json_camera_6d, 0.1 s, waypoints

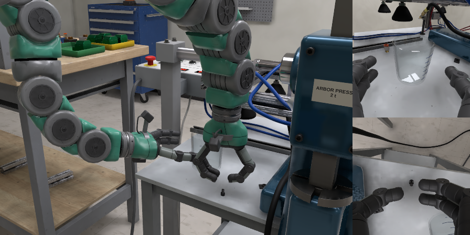R 103 139 783, 0 94 35, -93 -13 34, 20, tips 0 -19 129, 12 18 130, -12 18 130. L 21 73 889, 88 7 48, 44 31 -84, 108, tips 0 63 146, 12 -62 147, -12 -62 147. Camera 445, 0 -94 -35
{"right": {"position": [0.103, 0.139, 0.783], "rotation": [-0.365, 0.323, -0.873, -0.931, -0.126, 0.342], "gripper": 0.020, "thumb": [0.000, -0.019, 0.129], "index": [0.012, 0.018, 0.130], "middle": [-0.012, 0.018, 0.130]}, "left": {"position": [0.021, 0.073, 0.889], "rotation": [0.207, -0.947, -0.245, 0.436, 0.314, -0.843], "gripper": 0.108, "thumb": [0.000, 0.063, 0.146], "index": [0.012, -0.062, 0.147], "middle": [-0.012, -0.062, 0.147]}}

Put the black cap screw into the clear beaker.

{"right": {"position": [0.103, 0.147, 0.786], "rotation": [-0.367, 0.319, -0.874, -0.930, -0.127, 0.344], "gripper": 0.020, "thumb": [0.000, -0.019, 0.129], "index": [0.012, 0.018, 0.130], "middle": [-0.012, 0.018, 0.130]}, "left": {"position": [0.031, 0.076, 0.895], "rotation": [0.206, -0.947, -0.244, 0.436, 0.313, -0.844], "gripper": 0.109, "thumb": [0.000, 0.063, 0.146], "index": [0.012, -0.062, 0.147], "middle": [-0.012, -0.062, 0.147]}}
